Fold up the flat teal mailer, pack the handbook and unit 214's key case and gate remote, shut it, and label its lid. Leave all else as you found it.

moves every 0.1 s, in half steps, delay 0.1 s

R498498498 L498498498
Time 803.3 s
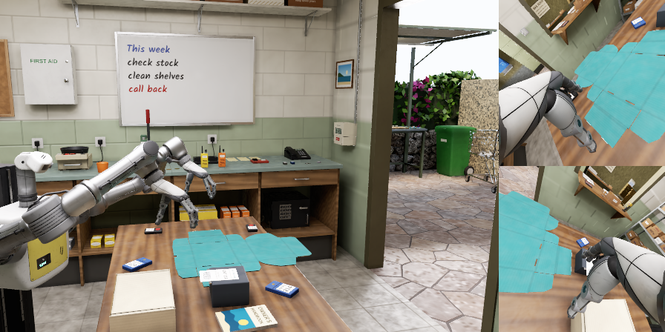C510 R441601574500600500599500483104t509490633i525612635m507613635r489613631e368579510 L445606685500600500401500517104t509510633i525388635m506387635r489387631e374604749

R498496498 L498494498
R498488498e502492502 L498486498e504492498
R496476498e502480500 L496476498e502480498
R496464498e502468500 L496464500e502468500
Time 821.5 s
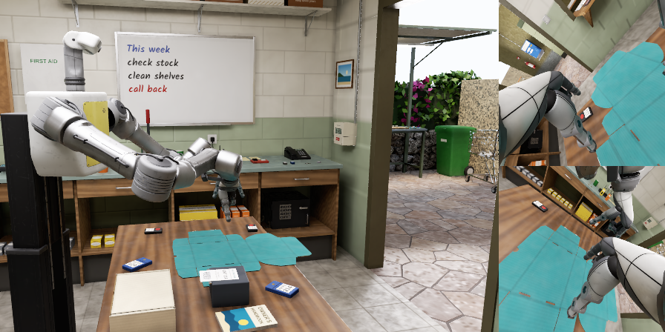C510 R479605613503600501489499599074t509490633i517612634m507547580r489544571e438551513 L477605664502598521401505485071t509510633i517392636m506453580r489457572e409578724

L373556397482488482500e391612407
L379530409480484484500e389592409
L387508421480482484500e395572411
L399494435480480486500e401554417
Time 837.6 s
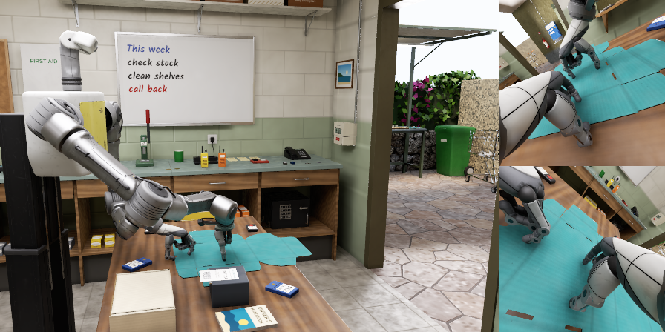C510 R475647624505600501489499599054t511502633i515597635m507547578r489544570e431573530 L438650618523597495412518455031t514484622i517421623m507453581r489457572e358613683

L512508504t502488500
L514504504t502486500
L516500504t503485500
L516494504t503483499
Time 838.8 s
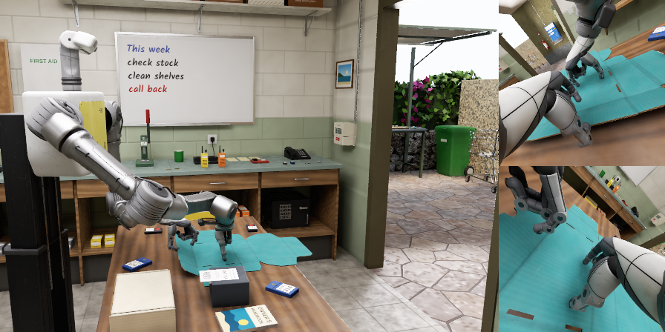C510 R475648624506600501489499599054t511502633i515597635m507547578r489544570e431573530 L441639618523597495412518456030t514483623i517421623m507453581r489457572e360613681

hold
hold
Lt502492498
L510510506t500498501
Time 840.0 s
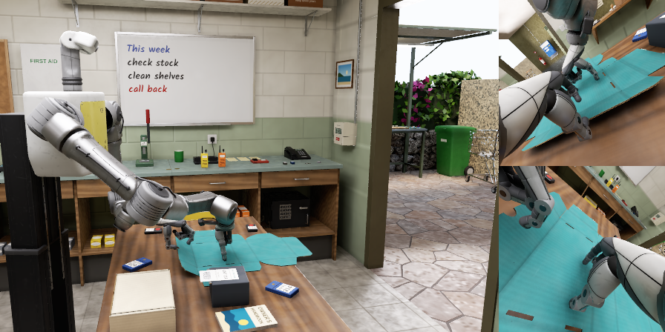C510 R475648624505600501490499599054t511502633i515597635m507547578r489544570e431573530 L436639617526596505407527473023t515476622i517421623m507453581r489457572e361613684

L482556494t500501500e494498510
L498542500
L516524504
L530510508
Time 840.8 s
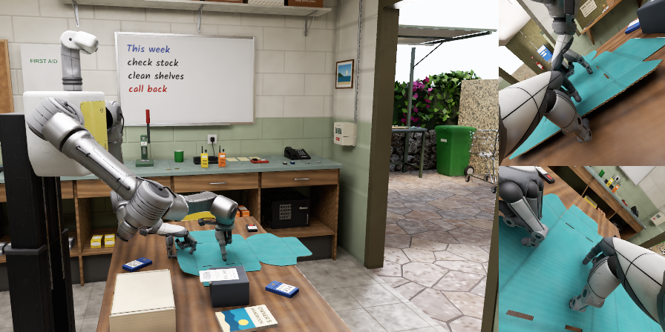C510 R475648624505600501490499599054t511502633i515597635m507547578r489544570e431573530 L440648618526596507407527477024t515477622i517421623m507453581r489457572e363612686

L515462564e505488558
L515468580e499484568
L517474586e495480572
L523478586t501498499e495474572
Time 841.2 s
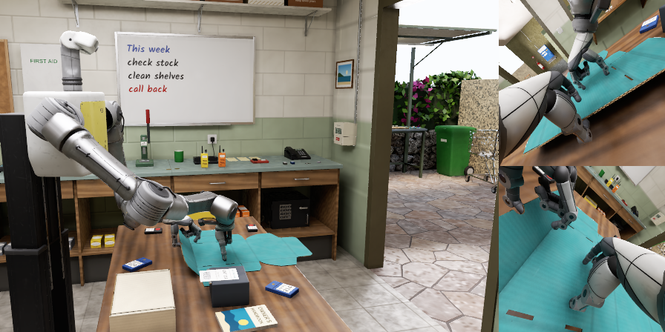C510 R475648624505600501490499599054t511502633i515597635m507547578r489544570e431573530 L442641631526596506407527477026t515480623i517421623m507453581r489457572e363610697

L531482584t501496499e501472568
L541488580e509472564
L551500561t501493499e520478546
L558512539t501493499
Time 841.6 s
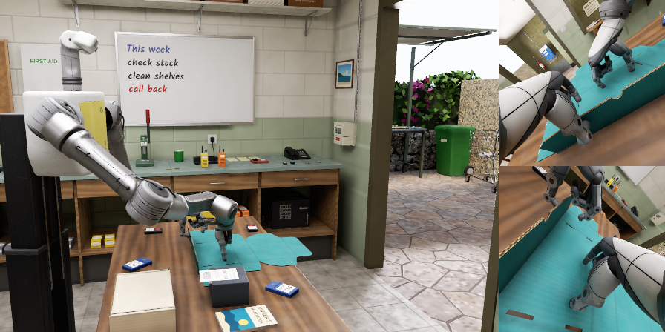C510 R475648624505600501490499599054t511502633i515597635m507547578r489544570e431573530 L448637648526596506407527477028t514481622i517421623m507453581r489457572e363605711

L558526523t501492499
L556538515t501492499
L544546512t501492499
L536550510t502490500
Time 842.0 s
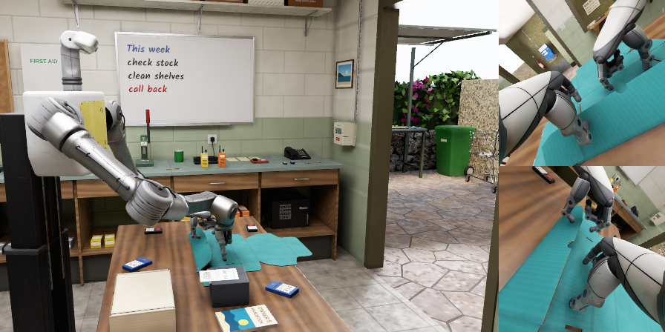C510 R475648624505600501490499599054t511502633i514597635m507547578r489544570e431573530 L458641652526596506406527477029t515482620i517421623m507453581r489457572e368603713

L528550508t502488502e510500498
R494540496 Lt502485503
R496544496 Lt502484503
Lt502484504
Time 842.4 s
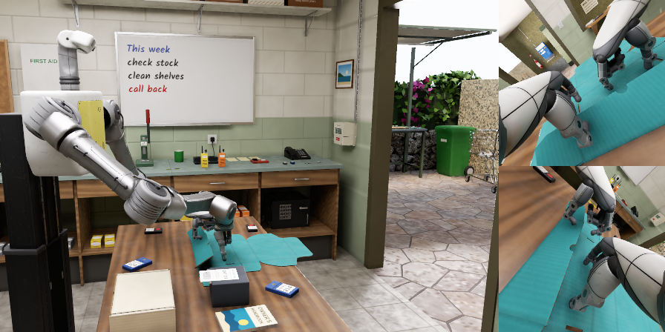C510 R475648624506600501490499599054t511502633i513597634m507547578r489544570e431573531 L459642652524597505406525478030t514483619i517421623m507453581r489457572e371602714

R496546496i503501501 Lt501489504i500501500
Rt500502501 L516526506504498494500t501492503i500504500
Rt500501501i503502501m500500501r500500501 L506502504504500492500t501493503i501505500
Rt500500501i503504501m500500502 L484482498504500492500t501494503i501505500
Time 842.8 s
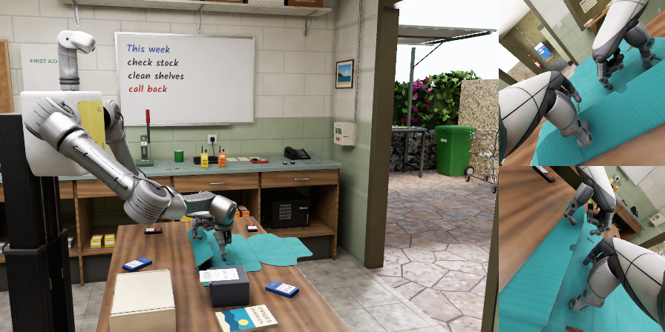C510 R475648625506600501490499599055t510501633i513596635m507547579r489544570e431573531 L459642652524597505405524479028t515482620i517423624m507453581r489457572e371602714

Rr500500501 L458470492i501505500e470504504
Ri503506500 L442470489t501495500i500505500e466504502
Rt500501500i503507500 L442478487t500501500i500505500e464504500
Ri504508500 L454500488500500500500i500505500
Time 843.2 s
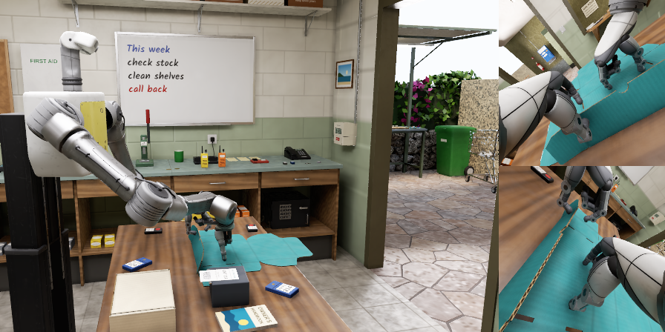C510 R475647625505600502491499600055t510501634i514596635m507547580r489544571e431574530 L450636651527596506406527479020t515477622i518429624m507453581r489457572e366602715

R496546492500498504500t500501500i504509500 L466520490500500504500i501505500
R498530492i505510500 L474532494500500506500i501505500
R500508492500500504500t500501501i505510500 L476534494498500506500i501505500
R500500494500502502500i505508500 L482524496i500505500
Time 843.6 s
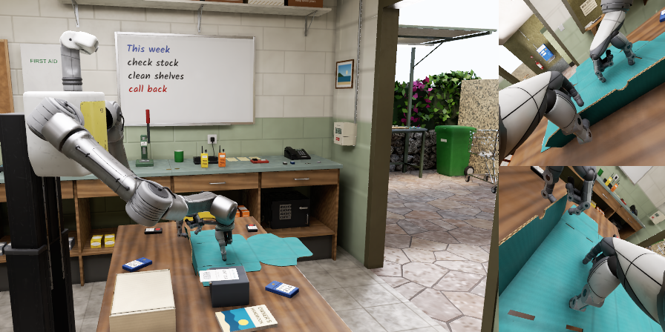C510 R475647624504600501491499600056t511502634i517602635m507547580r489544571e431573530 L443640649524597506406525479019t515479622i519435624m507453580r489457572e360603715

Ri502502500 Li500505500
Rt500503500i498496501 Li500505500
Rt500514500i497483502m500500498r500500498 Li501505500
Rt501528498i498469500m500500496r500500497 Lt500498500
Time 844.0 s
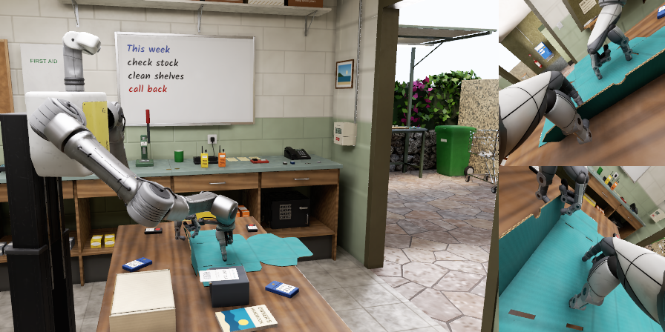C510 R476647623504600501492500600056t511503634i518604636m507547580r489544571e431573529 L441641649524597505405524479016t515479622i519440624m507453580r489457572e357604714

Rt502536496i501463498 L498502500t501490498i501507496m500500498r500500498
Rt500519498i502476497m500500497r500500497 Lt501497500i500502500m500500499r499500500
R498504496t496478501i499518499m500500502r500500503 Lt501496500i500501500m500500501r500500501
Rt494467502i498536499 Lt501496501m500500501r500500501
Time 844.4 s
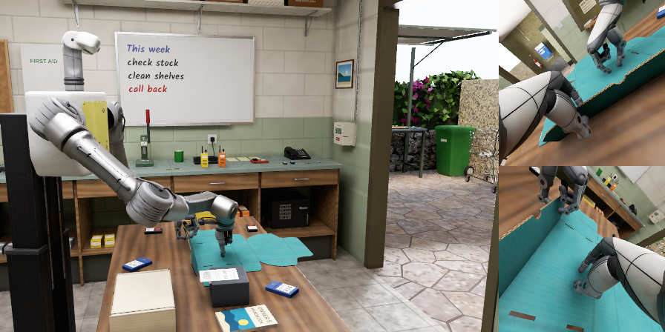C510 R475647624504600502492499600009t516534632i518570635m507547576r489544567e431573529 L441642649523597505405524479008t516473622i520445623m507453579r489457571e357603714

Rt495470500i498540497
Rt497479498i500515498m500500502 Lt501495500
Rt498487498i500498501 Lt501495500
Ri500492502 Lt501495500
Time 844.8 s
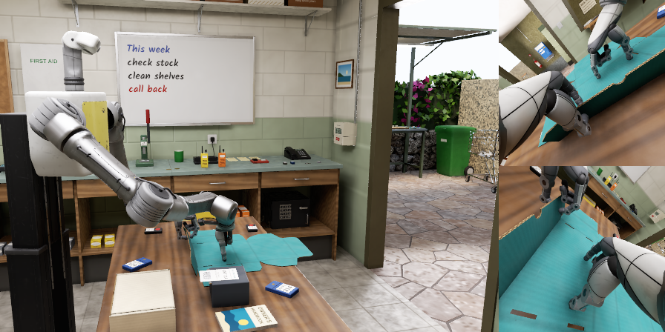C510 R475647623504600501492499600063t510499633i516609634m507547580r489544571e431573529 L441642649523597505405524479003t517469622i520445623m507453580r489457572e357603714

Rt500502500 Lt501495500
Rt501506501i500497500 L498500498t500499500
R496500498t501506501 L498502498t501489496i502510494m500500498r500500498
Lt502480492i504518488m500500496r500500497
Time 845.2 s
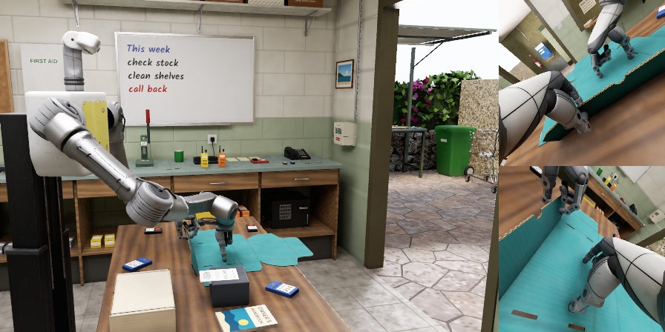C510 R475647623504600501492499600059t510499633i516601635m507547580r489544571e431574529 L441642649523597505405524479000t517465623i520445623m507453580r489457571e357603714

Rt500502500 Lt503474488i505522484r500500497
Rt500503500 Lt502476489i503519486m500500497r500500497
Lt503474488i505521484m500500497r500500497
Lt503474488m500500497r500500497
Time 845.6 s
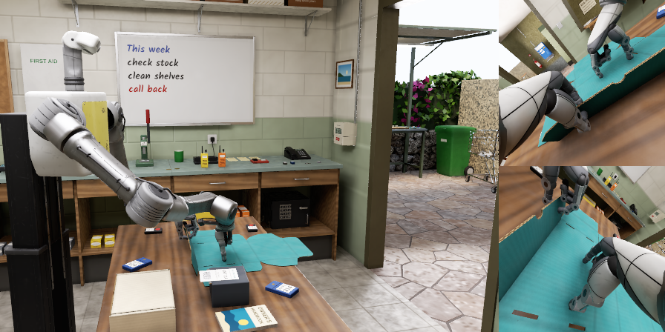C510 R475647623504600501492499600058t510500633i516601635m507547580r489544571e430574528 L441642649524597505405524479000t518463622i521449621m507453576r489456568e357603714

Lt503474488m500500497r500500497
R496500502 L496500502t503474488m500500497r500499497
R494500506500504500500t500503501 L496500510500504500500t503473488m500500497r500499497
R486500512500508500500 L494500522500508500500t503473488m500500497r500499497
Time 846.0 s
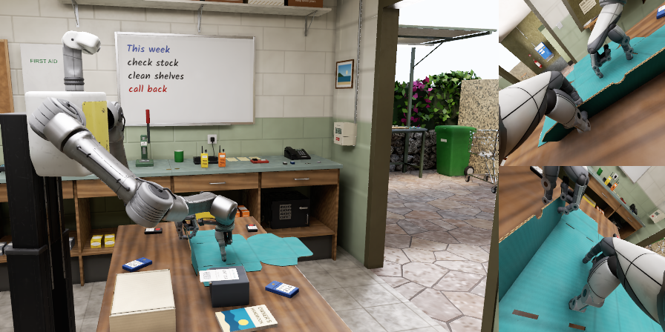C510 R475647623504600501492499600057t510501633i516601635m507547580r489544571e431574528 L441642649524597505405524479000t518463622i521449621m507452573r489456564e357603714

R478500520500512500500 L492500536500510500500t503473488m500500497e497470550
R472502528500516500500 L491500548500514500500t503473488m500500497r500499498e495460564
R470502532502520500500t500501500 L489500554500516500500t503473488m500500497e493450572
R470502532502520500500 L489500554500516500500t503474488r500498499
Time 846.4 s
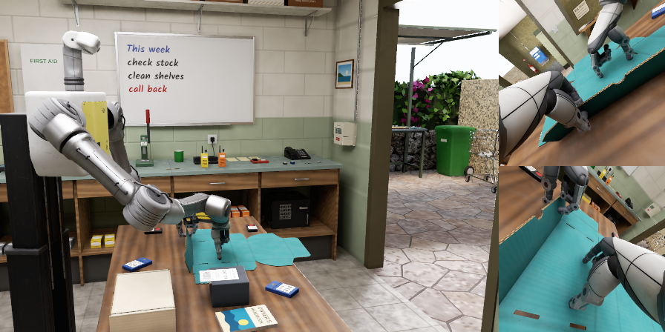C510 R471647628504600500502500600056t511502634i516601635m507547580r489544571e428577529 L439642657524597503404524488000t518462622i521449622m507451570r489455561e355598724

R470502530502518500500 L491500550500516500500t503474488
R474504524502516500500 L492500540500512500500t503474487m500500499
R482508516500512500500 L494500528500508500500t503474488
R488510508t500500499 L496500516t502474488
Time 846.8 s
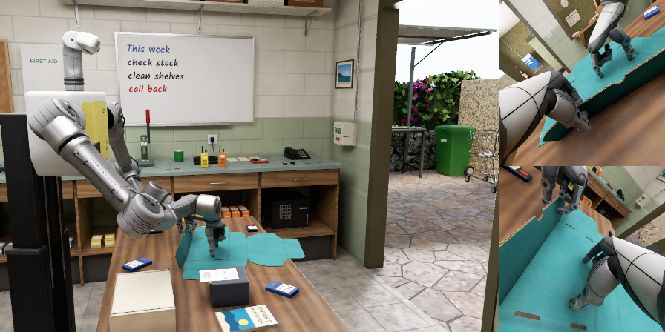C510 R466647634503600500514499599056t511502634i516601635m507547580r489544571e423583532 L438642666524597500403524497000t518462622i521449622m507451568r489453560e352587737

R494508502502502498500 L498500506502502500500t502474487
Rt500501500 Lt502474487
R498508496 Lt502474487
L498500500500500502500t502474488
Lt502474488
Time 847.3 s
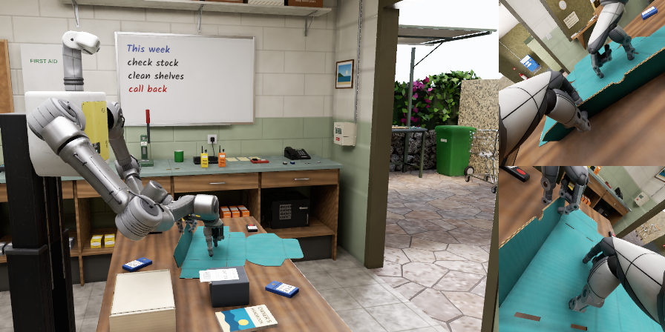C510 R465647635504600500515499599057t511501633i516601635m507547580r489544571e422585533 L438642667524597500403524499000t518462622i521449622m507451568r489453560e352585739

Lt502474487
R498514496i501500501 Lt502474487
R498524496 Lt502474487
R498532494 Lt502474487
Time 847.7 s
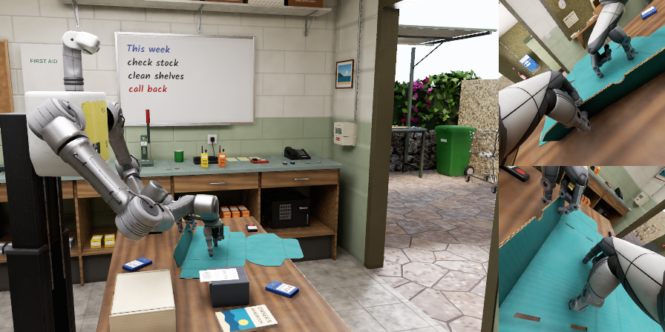C510 R465647635504600501515499599057t510500633i516600636m507547580r489544571e422585533 L437642667524597500403524499000t518462622i521449622m507451568r489453560e352585739

R498534494 Lt502474488
R498536492i501502500 Lt502474488
Rt500504501i501503499 Lt502474488i505522483
Lt502474488
Rt501505501i501504499 Lt502474488
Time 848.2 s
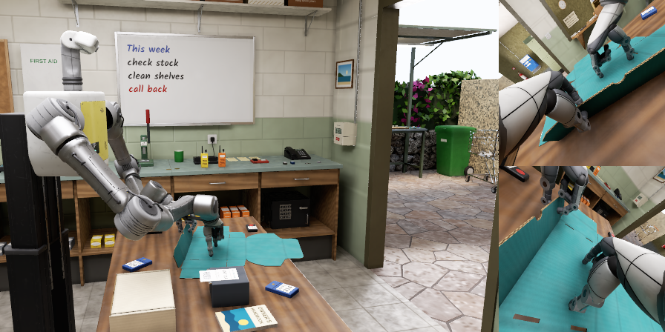C510 R465647636505600501516498599058t510499633i516599636m507547580r489544571e421585534 L437642667524597500403524499000t518462622i520449622m507451568r489453560e352585739

Lt502474488
R498536492t501506501 L500500500500500500500t500486494i502512492
R498538492 L500498500t500501500i500501500
Ri502504500 L502496498500500498500i500499500
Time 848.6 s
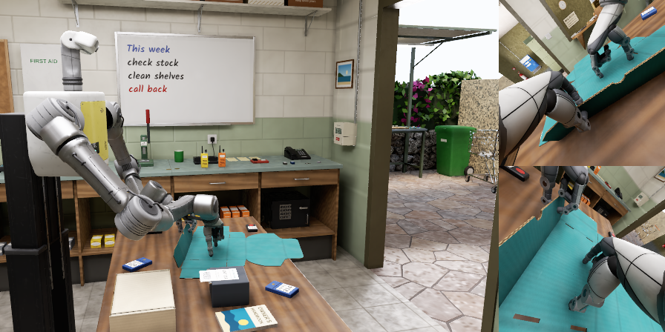C510 R465648636505600500516499599058t510500633i516599635m507547580r489544571e422585534 L437642667524597500403524499000t518462622i521448622m507451568r489453560e352585739

R498536492t501507501 L502494498t500501500
Ri502505500 L502492498500500498500i500499500
L502492496500500498500t500500499i500499500
L502494496t499504499i499495501m500500501
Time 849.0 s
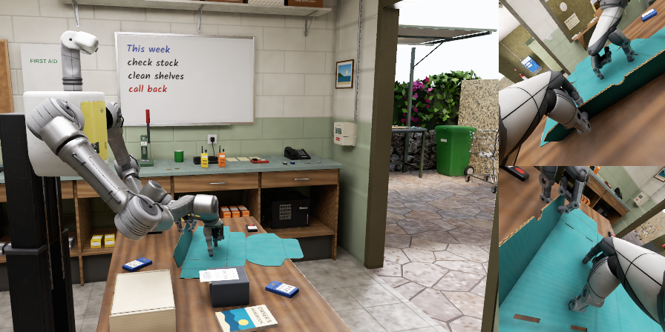C510 R465648636505600500516499599057t510500633i516600635m507547580r489544571e422585534 L437641667526597500403526499000t517465623i521447623m507451567r489453560e351585739

R498536494500500502500t501508501i501505500 L502494496500500498500t499508499i498489501m500500502r500502505
L500498520500498498500t498511500i497484501m500502508e494484514
Ri501506500 L497502560500498498500t498511500i498484500m500501505r500501506e482456538
R498536494t501508502 L495504578500494494500t498510501i498486500m500501508r500501506e464454538
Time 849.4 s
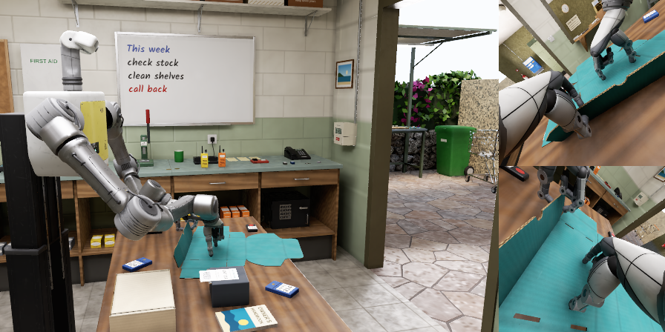C510 R465647635505600500516499599057t510501634i516600635m507547580r489544571e422585534 L437640669527596501404527498014t516474622i518433624m507453573r489455565e351584739

L495504568502484484500t499507502i499491500m500500506r500501505e452482513
L497504550504478476500t499504501i499495500r500502504
L498502542504476474500t500500499r500501502
Rt501508501 L498502542504474476500m500500501
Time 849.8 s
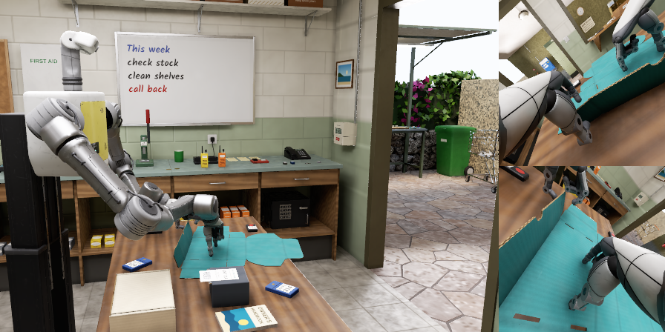C510 R465647635505600500516499599057t510501634i516600636m507547580r489544571e422585534 L436640683539592506409539488028t514482624i517422624m507453579r489457571e342579743

Ri501507499 L498502544504474476500t501498499
Rt501508500 L500502534504480480500t500498500
L500502516t500497500
L502502504
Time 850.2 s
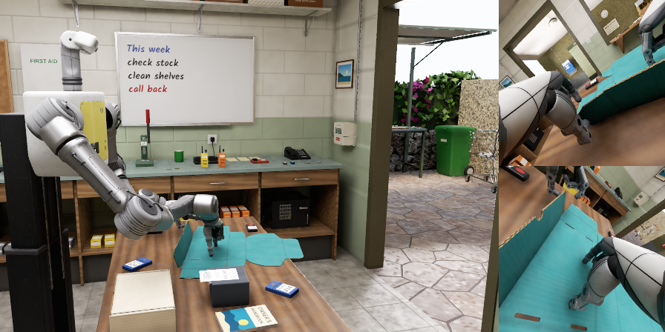C510 R465647635505600500516499599057t510501634i516600636m507547580r489544571e422585534 L436640691550585515418553476026t515480622i517422624m507453580r489457571e334583738

hold
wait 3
L506502500
hold
Ri501507498
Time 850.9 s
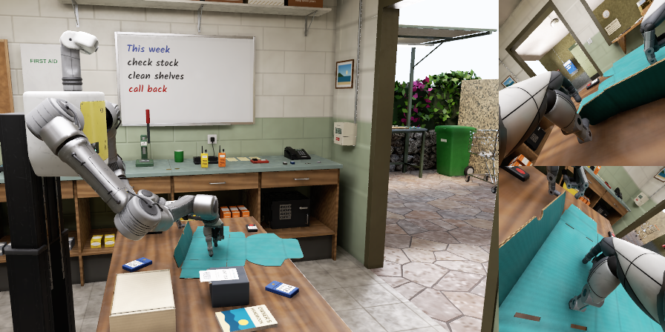C510 R465647635505600500516499599057t511501634i516600636m507547580r489544571e422585533 L436640691551585515419553476024t515478622i517422624m507453580r489457571e333583738

hold
Rt501508501
L502502502
Rt501509501 L508510502
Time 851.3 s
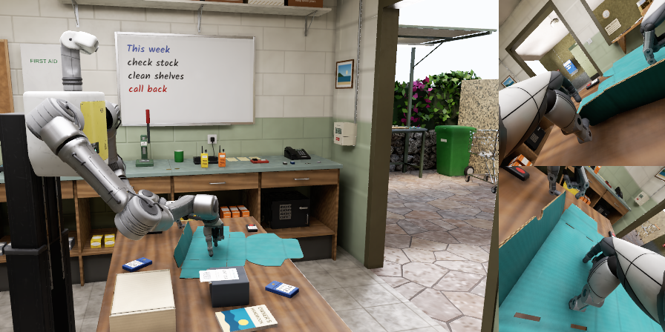C510 R465648635505600499516500599059t510501634i517605634m507547580r489544571e422585534 L436640691551585515419553476024t515478622i517422624m507453580r489457571e334583738

Ri501502500 L514522502500498500500e514510494
Ri501501500 L528514502e524510496
Rt501510501i501500501 L544498506500500500500
Ri501499501 L562490501494508508500
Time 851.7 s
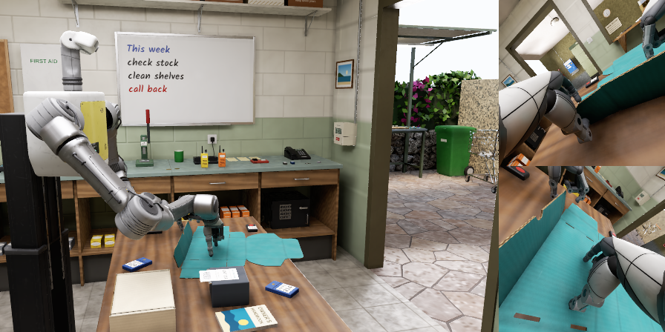C510 R465648635505600499516500599059t510501634i516605634m507547580r489544571e422585534 L439643692551585515419553475024t515478622i517422624m507453580r489457571e336585737

Ri501498501 L572494491488518518500
L562496481486520522500t500499500e566478529
Ri501497501 L544500476488518518500e556480523
Ri501497501 L532502474490516516500
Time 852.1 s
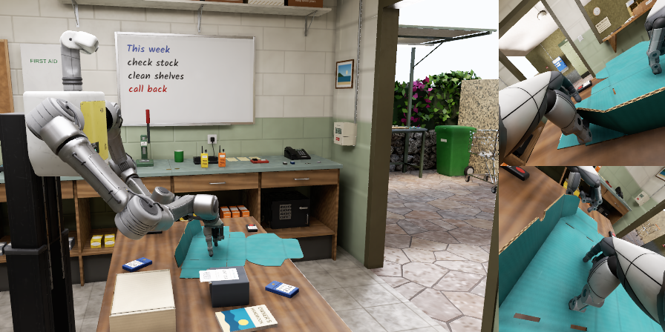C510 R465648636505600499516500599059t510500633i516604635m507547580r489544571e422585534 L451642690543590505412543480025t515478622i517422624m507453580r489457571e347583741

R498536492t502511501i501496501 L528502474490516514500
L524502472490514514500t500499500
Rt502512502i501495502 L520504468492514514500
L516506464492516516500
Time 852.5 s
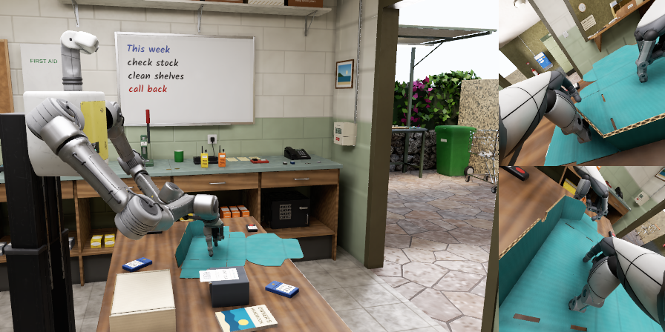C510 R465648636505600500516500599059t510500633i516604635m507547580r489544571e422585534 L457643684533594494406532487024t515478622i517422624m507453580r489457571e357580744

Ri500494501 L516506464492516516500
Rt502513501 L510508462492518514500
Ri500494500 L504508460492518514500e546482508
Ri500493501 L500510458492518516500
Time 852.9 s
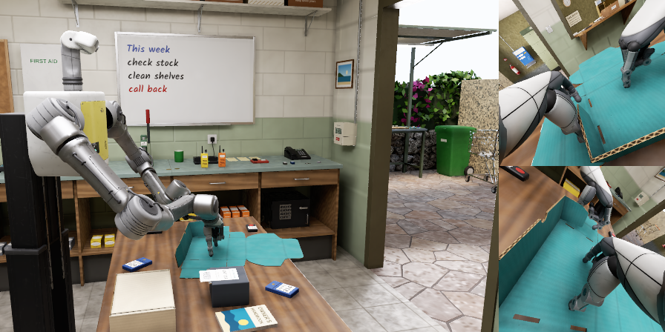C510 R465648636505600500516499599059t510500634i516603635m507547580r489544571e422585534 L459644677522596486402522497023t515477622i517422624m507453580r489457571e366577745

Rt502514501 L498510458494518516500
Ri501492501 L487512450494522518500
Rt502515501 L473514444492524518500
L478510458494518514500
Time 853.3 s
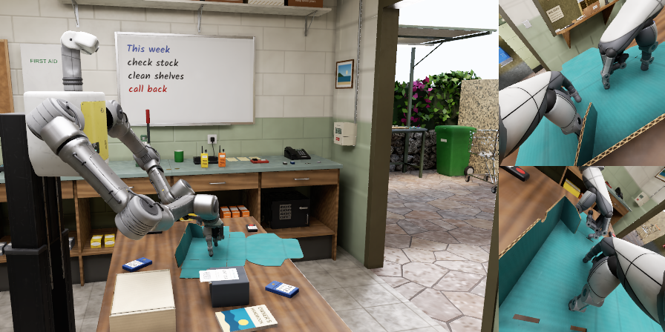C510 R465648636505600500515499599059t510500634i516603635m507547580r489544571e422585534 L457647667508597479401511511023t515477622i517422624m507453580r489457571e376574746

Ri501491501 L490504482498508506500
Rt503516501 L498500496t500501500
Ri501490501
Ri501489501
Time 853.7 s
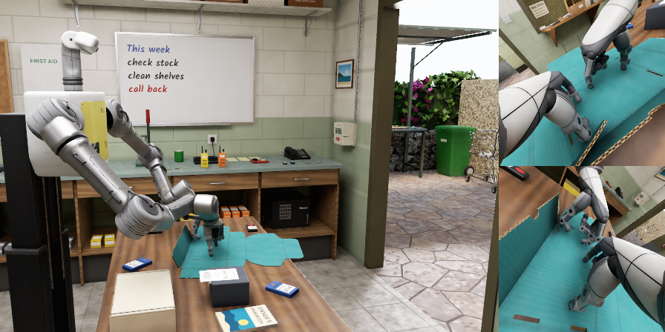C510 R465648636505600500516500599060t510500634i516603635m507547580r489544571e422585534 L454648662500597476402505519023t515476622i517422624m507453580r489457571e379573746

Rt503517501
hold
Rt503518501i501488502 L500500498
hold
Ri501487502 Lt500502500
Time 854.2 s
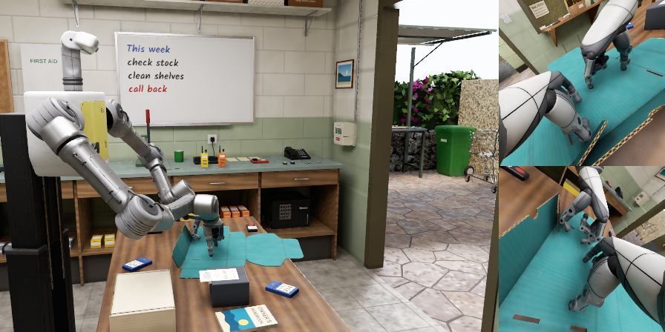C510 R465648636505600500516500599060t510500634i516603635m507547580r489544571e422585534 L454648662500597476402505519023t515477622i517422624m507453580r489457571e379573746

Rt503519501
Ri501486502
hold
Rt503520500i500485501 L502490504500506500500
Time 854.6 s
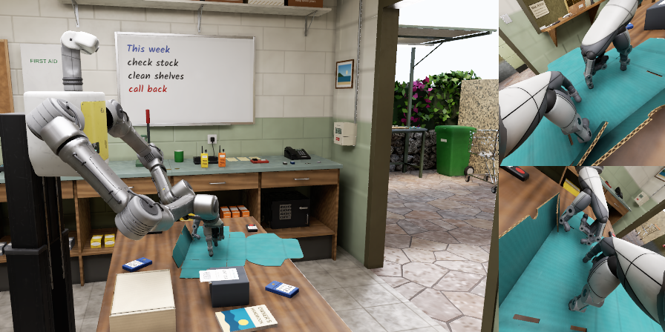C510 R465648636505600500516499599059t510500634i516603635m507547580r489544571e422585534 L454648662500597476402505519024t515477622i517422624m507453580r489457571e379573745

L504464520500520498500
L506442534498532494500
Rt503521501i501484502 L504434538498536494500
L504432540498538496500t500499500
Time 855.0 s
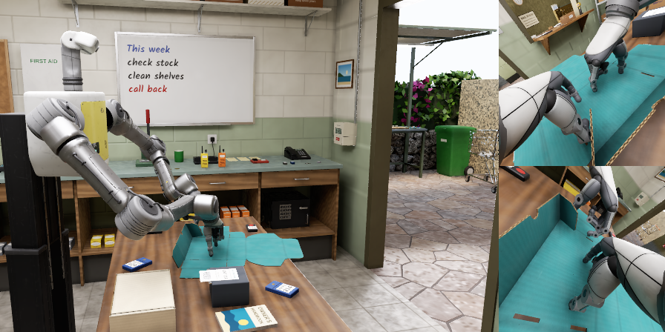C510 R465648636505600500515499599058t510500633i516601635m507547580r489544571e422585534 L454640666499597475406508534025t515478622i517422624m507453580r489457571e381563751

L500434538498538496500
Ri501485501 L502442542498538494500
Rt503521501 L509456550498538496500
Rt503522501 L519472558498538496500
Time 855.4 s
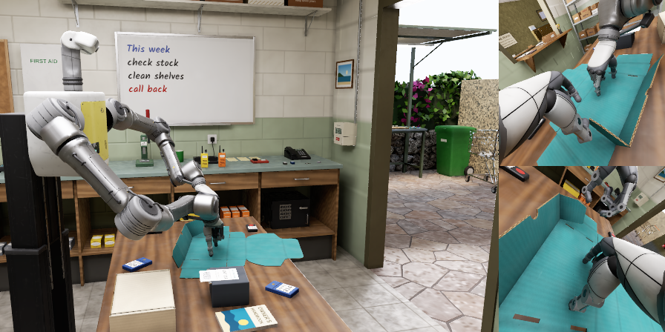C510 R465648636505600501516499599058t510500633i516601636m507547580r489544571e422585534 L455627675497597475419512558024t515477622i517422624m507453580r489457571e386541758

Ri502486501 L527486566498538496500
L531496570500538494500e558426483
Rt504523501 L529506572500538494500e554456479
Ri502486500 L519518572500538496500e542484482
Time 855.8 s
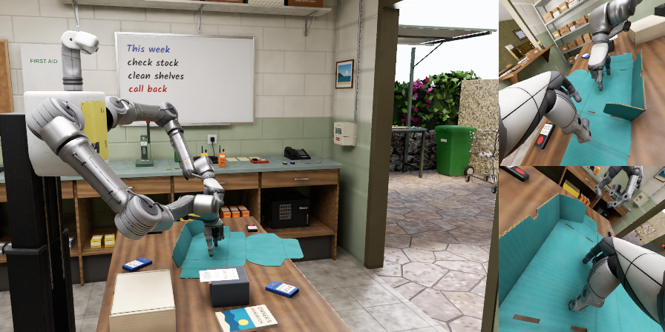C510 R465648636505600501516499599058t510499633i516601636m507547580r489544571e422585534 L459624688495597476438516577024t515477622i517422624m507453580r489457571e396523758

L513528568500538496500
Rt504523501 L507538564500538496500
L505542560500538496500
Rt504524501 L503554550500532498500
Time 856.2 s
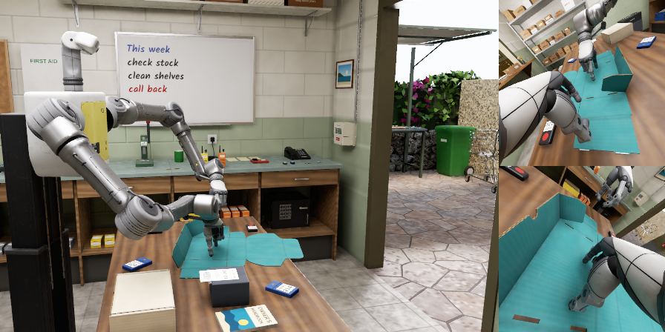C510 R465648636505600500516499599059t510499633i516601635m507547580r489544571e422585534 L461631703492597477463519591024t515477622i517422624m507453580r489457571e403523754

Ri501485502 L502576532500522498500
L502584514
L502562502
L502536500
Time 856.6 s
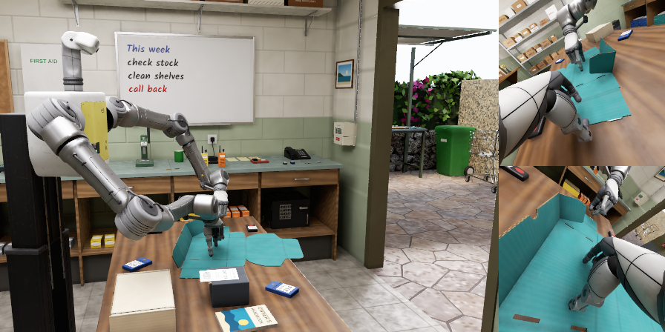C510 R465648636505600500516499599058t510500634i516601635m507547580r489544571e422585534 L462645709490597477475520595024t515477622i517422624m507453580r489457571e409535749

L500524498502500500500
L500520496
L502510492
Ri502484501 L502502488
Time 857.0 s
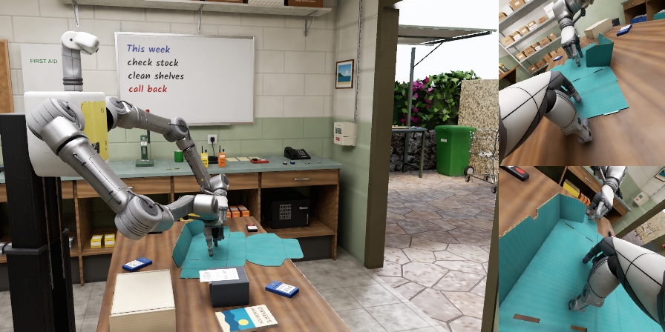C510 R465648636505600500516499599058t510500634i516601635m507547580r489544571e422585534 L462650709490597478475519595024t515477622i517422624m507453580r489457571e410540747

L500502484
Rt504523501 L500502486
hold
hold
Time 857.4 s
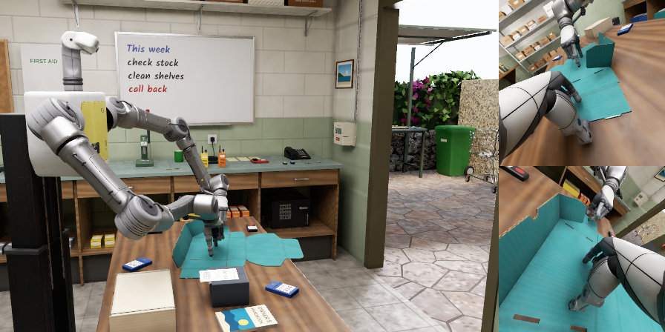C510 R465648636505600500516499599058t510500634i516601635m507547580r489544571e422585534 L462650707490597479475519595026t515480622i517422624m507453580r489457571e411540747

Lt501496501
hold
L500502492t501495501
L500504486t501495500
L500504482t501494500
hold
Lt502490500
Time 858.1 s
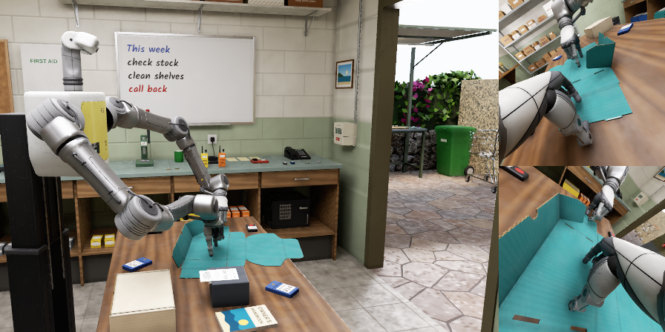C510 R465648636505600500516499599058t510499634i516600635m507547580r489544571e422585534 L462650706490597479475518595029t514482622i517422624m507453580r489457571e411539747

Lt502488500
Lt502487500
Lt502486499
L500506488t503485499
hold
Lt503484498
L500504486t503483498
Rt504524501 L498502486t503482498
L498496484t503481498
